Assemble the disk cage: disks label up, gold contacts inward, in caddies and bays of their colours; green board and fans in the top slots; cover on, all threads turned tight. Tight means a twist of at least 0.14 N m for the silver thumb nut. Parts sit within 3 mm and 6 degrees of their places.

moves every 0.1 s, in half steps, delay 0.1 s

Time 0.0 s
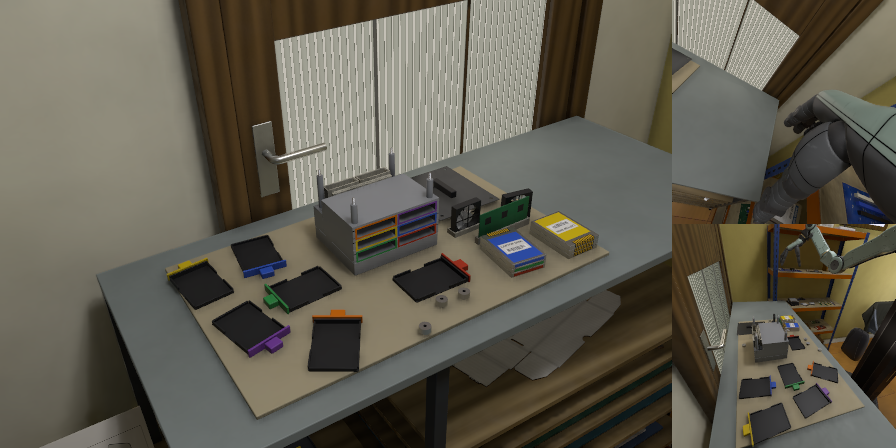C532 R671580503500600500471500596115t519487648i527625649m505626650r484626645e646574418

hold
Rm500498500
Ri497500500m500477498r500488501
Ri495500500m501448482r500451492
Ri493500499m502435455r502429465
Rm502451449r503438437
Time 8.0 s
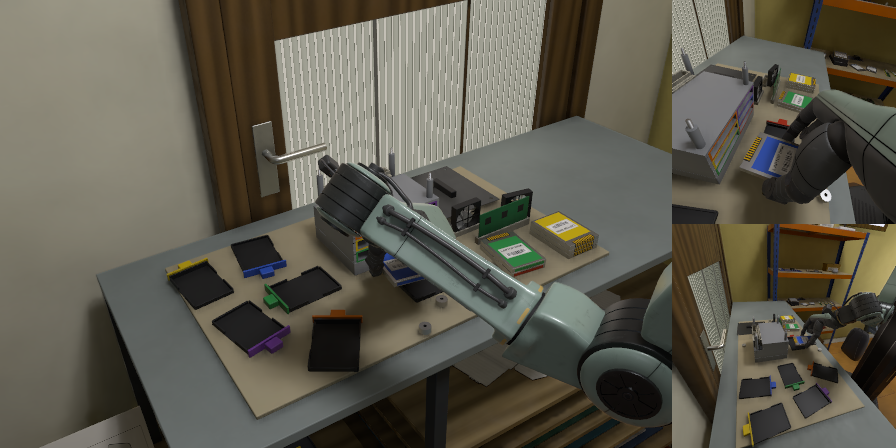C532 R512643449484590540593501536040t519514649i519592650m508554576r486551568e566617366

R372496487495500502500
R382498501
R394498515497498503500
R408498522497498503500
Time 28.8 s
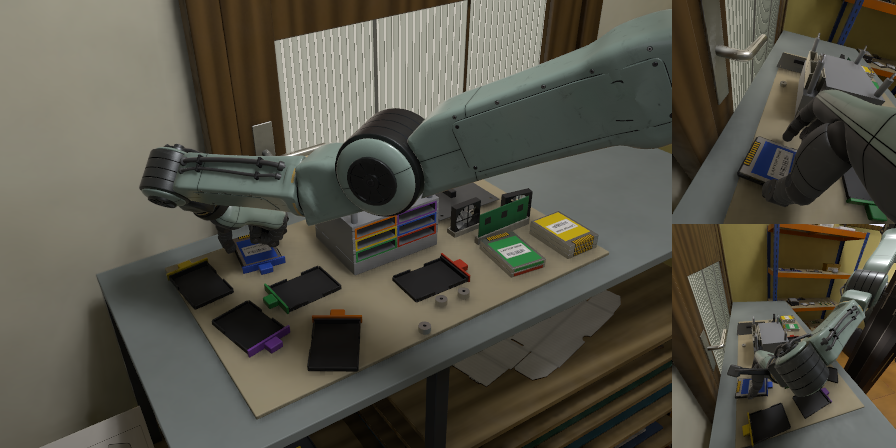C532 R455652486488593536594499534047t518510649i520599650m508554576r486551568e509582414

R518490453475496493500t501496500m500500507r500498508
R516502459478498491500m500500507r500499506
R510504474485498494500m500499506r500500504
R504502491493500497500m500499505
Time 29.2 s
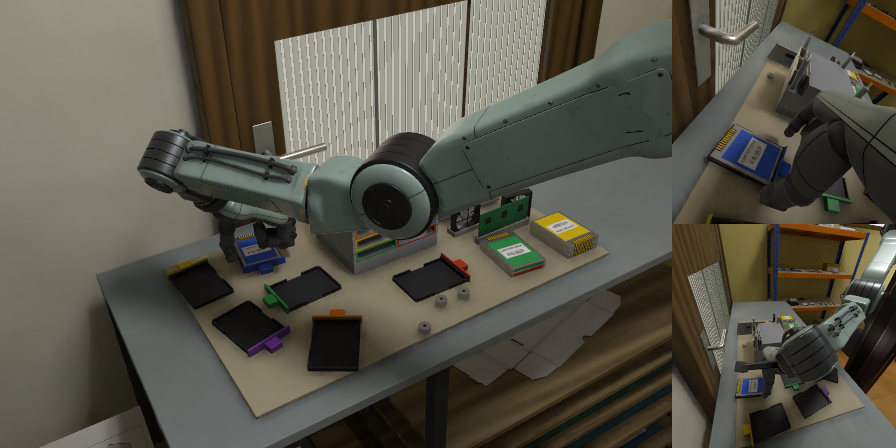C532 R458651476492598519593500537056t519505649i519607650m508553586r486548578e512589411

hold
R500498500r500500501
hold
R503508499t500501500
R503522499500502500500
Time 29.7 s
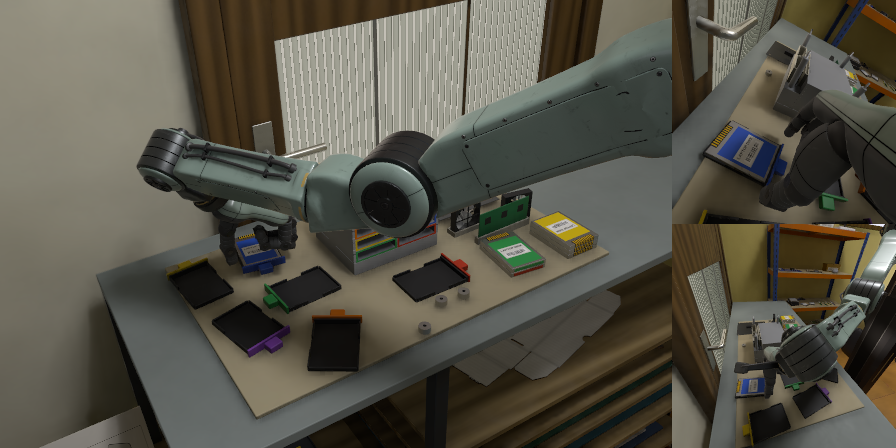C532 R458651475493598517593500536056t519504649i519607650m508552589r486548580e512589412

R502528501
R500526500
R501520498
hold
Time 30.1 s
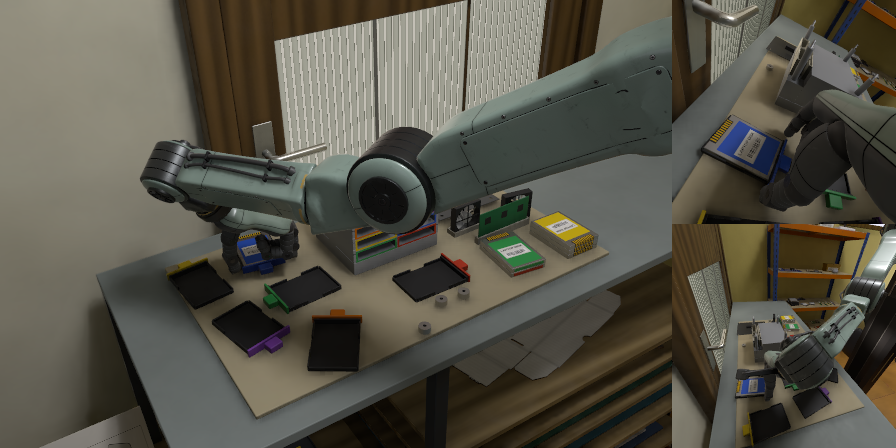C532 R459656475493598517593500536055t519505649i519607650m508552589r486548580e511587412

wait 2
Rt500503500
Rt500506500i500497499
R502502501
Rt500506500i500496500
Rt500506500i500495500
Ri500494500
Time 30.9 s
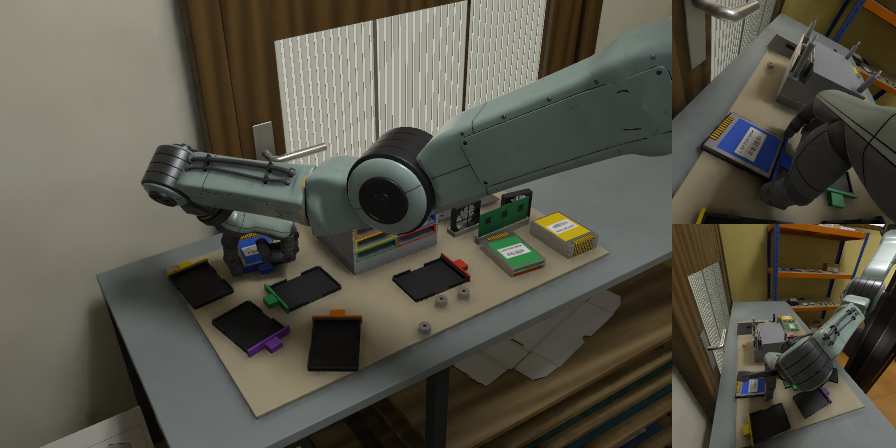C532 R459657475493598517593500536050t519509648i520603650m508552589r486548580e511588412

Rt500501500
Rt500509500i500492500r500500499
Rt501523499i502480499m500500497r500500497
Rt502536495i503468495m500500496r500500496
Rt503538494i504466495
Rt503539493i504465494m500500496r500500496
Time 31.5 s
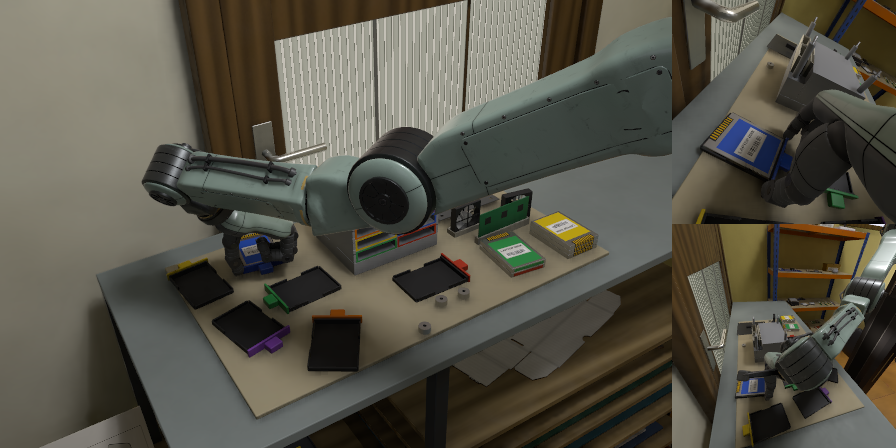C532 R459657475493598517593500536046t519510649i520599650m508552587r486548577e511588412

Rm500500496
Rm500500496r500500497
Rt502538493m500500496r500501497
Rm499497503
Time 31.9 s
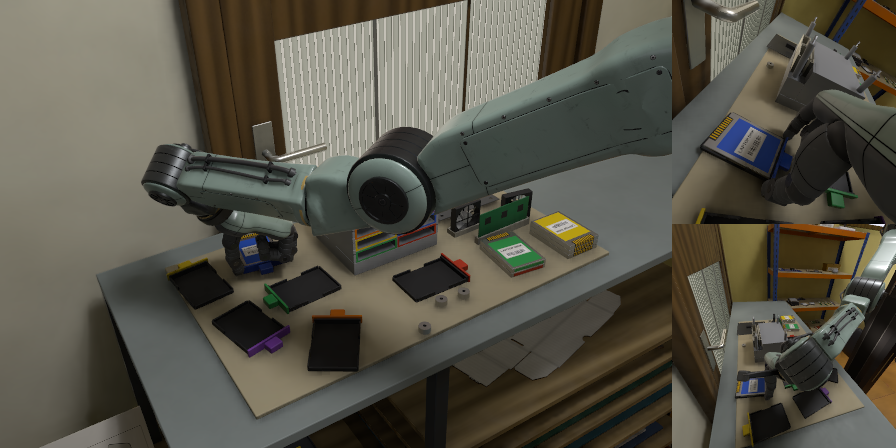C532 R459657475493598517593500536045t520511649i520600650m508552582r486548573e511588412

Rm500501507
Rm500501507r500500499
Rm500502508
Rm499502508
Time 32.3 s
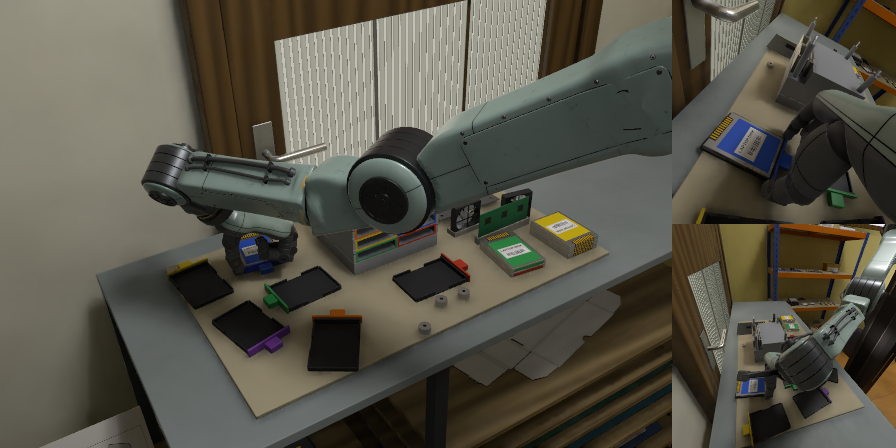C532 R459657475493598517593500536045t520511649i520600650m508552587r486549571e511588412

Rm499502508
Rm499503508
Rm500503508
Rm500504508
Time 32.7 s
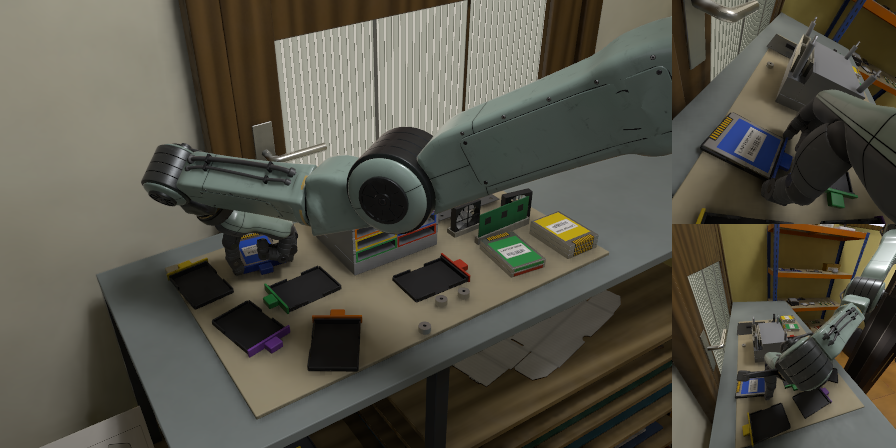C532 R459657475493598517593500536046t520511649i520600650m507554596r486549570e511588412

Rm500504508
Rm500505508
hold
hold
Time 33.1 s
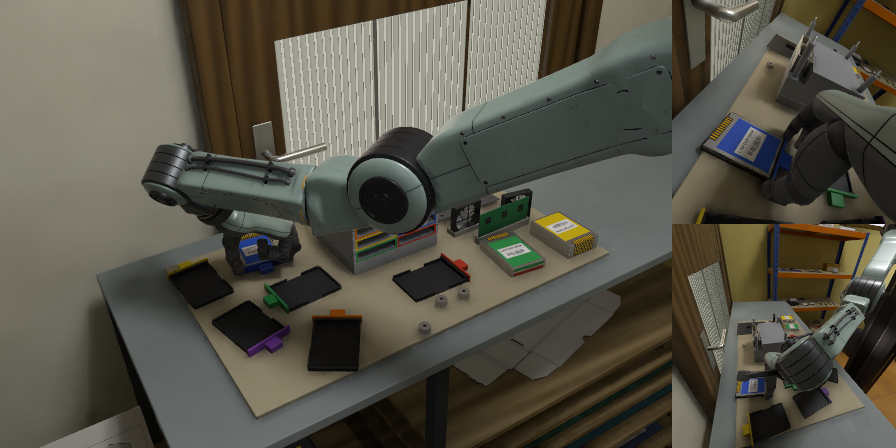C532 R459657475493598517593500536049t520511649i520600650m507559606r486549570e511588412

Rm500493500
Rm500499504
Rm499504506
Rm499506508
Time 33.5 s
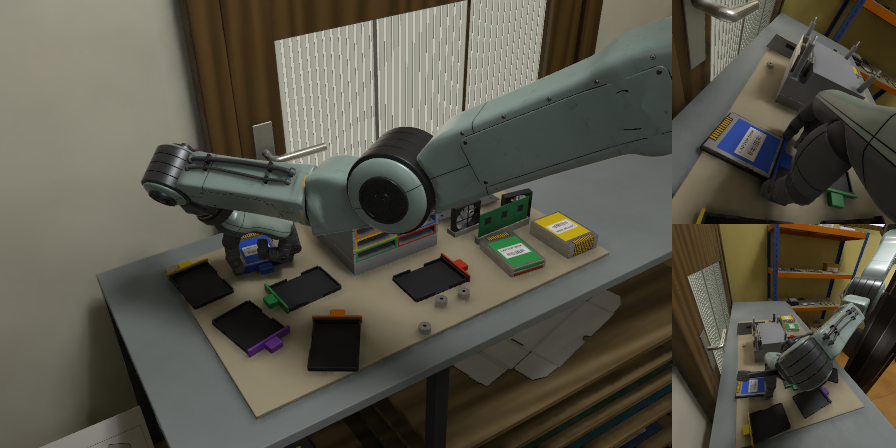C532 R459657475493598517593500536047t519511649i520600650m507557610r486549570e511588412

Rm499505507
Rm500502505
Rm500502505
Rm500501504
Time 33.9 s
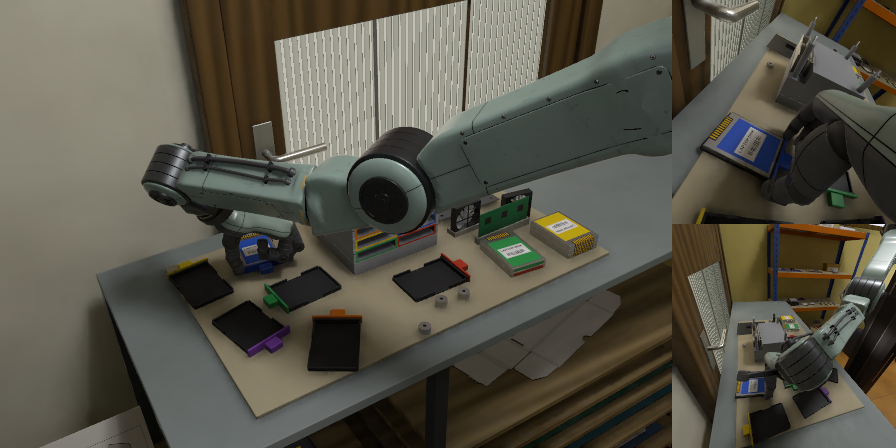C532 R459657475493598517593500536051t519511649i520600650m506564619r486549570e511588412

hold
hold
Rm500493501
hold
Rm501493501
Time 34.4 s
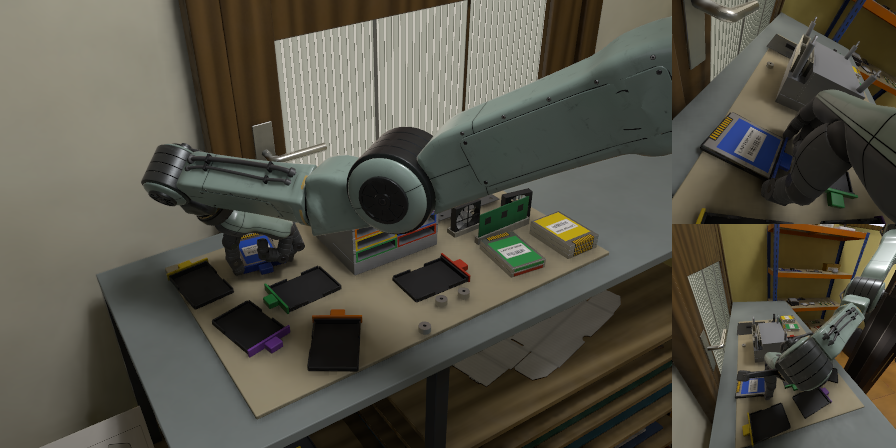C532 R459657475493598517593500536051t519511649i520600650m506564623r486549570e511588412

Rm501493500
Rm500493500
Rm500493500
hold
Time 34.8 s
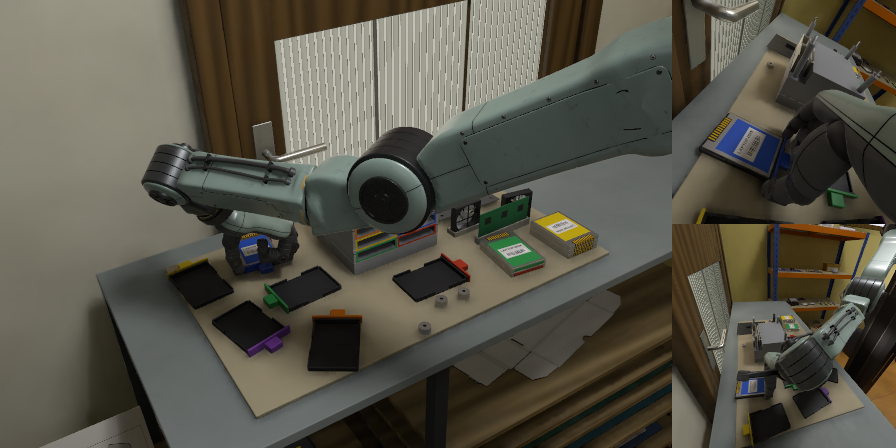C532 R459657475493598517593500536046t519512649i521600650m506553624r486549570e511588412

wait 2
Rm500500504
hold
Rm500500504
Rm500501504
Rm500502504
